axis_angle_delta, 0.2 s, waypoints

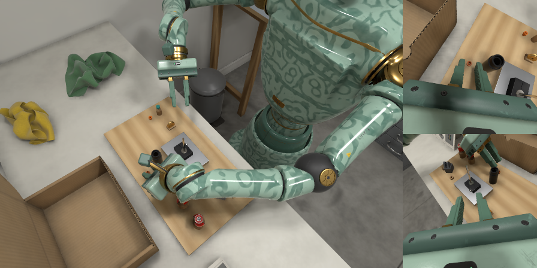R 519 -92 137, 38 73 -57, 89 -46 0, 26. L 689 15 58, 24 -65 -72, -94 -34 0, 21. Base. Camera 729 306 697, -31 -42 -85, -83 56 2

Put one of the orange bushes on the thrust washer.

right position: 0.0 0.0 0.0
left position: 0.0 0.1 -0.1; rotation: 0.50 -0.05 0.87 0.1
base: 0.0 0.0 0.0
